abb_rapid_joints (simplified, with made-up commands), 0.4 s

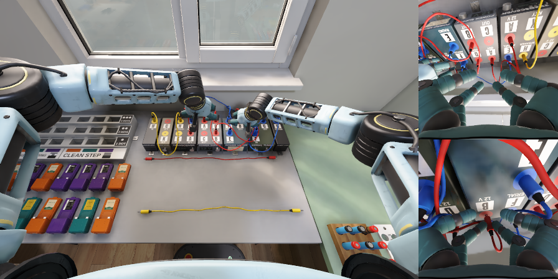R joints 79 31 -104 73 66 -44 -31, 647 -144 81, 49 13 -86, 1 99 15, 32, tips 19 -24 109, 19 24 109, -19 13 131, -19 -9 129. L joints 100 21 -110 92 72 -60 -21, 576 27 197, 47 -10 -88, 17 98 -1, 32, tips 19 24 109, 19 -24 109, -19 -16 131, -19 16 131. Torso joints 725. Base. Head 0 53. Camera 127 1 636, 60 0 -80, 0 -100 0
T_ROB_R: MoveAbsJ [79.5,30.5,-103.6,73.1,65.6,-44.0,-31.2], v10, fine, tool0;
T_ROB_R: g_MoveTo 32.3;
T_ROB_R: Set_thumb [18.6,-24.1,109.1];
T_ROB_R: Set_index [18.6,24.4,109.2];
T_ROB_R: Set_middle [-18.6,13.5,131.4];
T_ROB_R: Set_ring [-18.6,-9.3,129.0];
T_ROB_L: MoveAbsJ [100.2,20.9,-109.6,91.8,71.8,-60.2,-21.0], v10, fine, tool0;
T_ROB_L: g_MoveTo 31.9;
T_ROB_L: Set_thumb [18.6,24.0,109.2];
T_ROB_L: Set_index [18.6,-24.1,109.0];
T_ROB_L: Set_middle [-18.6,-15.7,131.1];
T_ROB_L: Set_ring [-18.6,15.8,131.1];
Set_torso [724.6];
Set_base [0.0,0.0,0.0];
Set_head [0.0,53.0];

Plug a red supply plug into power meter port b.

T_ROB_R: MoveAbsJ [78.6,30.6,-103.3,71.8,66.4,-42.5,-32.6], v20, fine, tool0;
T_ROB_R: g_MoveTo 31.7;
T_ROB_R: Set_thumb [18.6,-24.2,109.3];
T_ROB_R: Set_index [18.6,23.8,109.3];
T_ROB_R: Set_middle [-18.6,-3.2,124.3];
T_ROB_R: Set_ring [-18.6,4.3,122.1];
T_ROB_L: MoveAbsJ [100.2,20.8,-109.6,91.4,71.9,-60.2,-21.3], v10, fine, tool0;
T_ROB_L: g_MoveTo 32.0;
T_ROB_L: Set_index [18.6,-24.3,109.1];
T_ROB_L: Set_middle [-18.6,-15.5,130.7];
T_ROB_L: Set_ring [-18.6,16.0,130.5];
Set_base [0.1,0.0,0.0];
